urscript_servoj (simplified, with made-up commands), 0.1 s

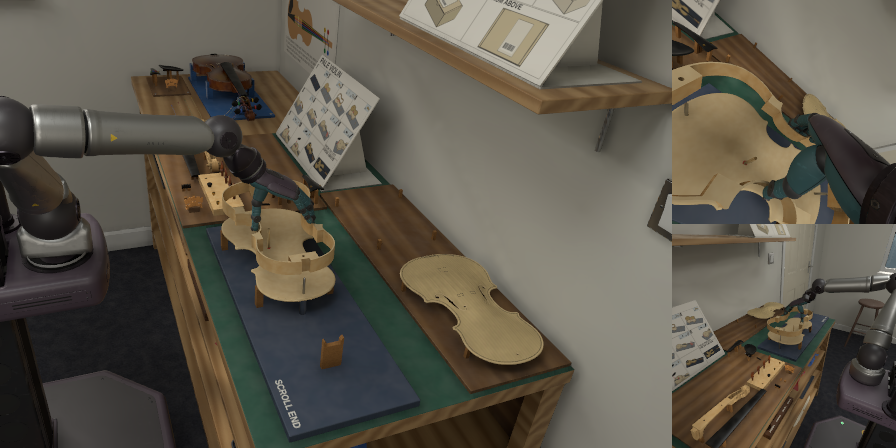R joints 96 39 94 106 -50 43 12, 498 -166 139, 2 -3 -100, 100 0 2, 96, tips 15 -3 124, 21 108 122, 4 106 125, -12 110 120, -28 101 104. Torso joints 538. Base. Camera 164 -1165 775, 36 78 -52, 92 -38 8
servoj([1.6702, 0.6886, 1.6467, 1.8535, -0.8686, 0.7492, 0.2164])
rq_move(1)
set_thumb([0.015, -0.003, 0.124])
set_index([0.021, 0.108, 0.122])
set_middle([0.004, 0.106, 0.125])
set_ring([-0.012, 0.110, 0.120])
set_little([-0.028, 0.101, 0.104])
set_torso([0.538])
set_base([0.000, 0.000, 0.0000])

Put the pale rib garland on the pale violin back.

servoj([1.6831, 0.7037, 1.6478, 1.8462, -0.8718, 0.7585, 0.1944])
rq_move(42)
set_thumb([0.015, 0.051, 0.118])
set_index([0.021, 0.079, 0.127])
set_middle([0.005, 0.085, 0.126])
set_ring([-0.013, 0.099, 0.123])
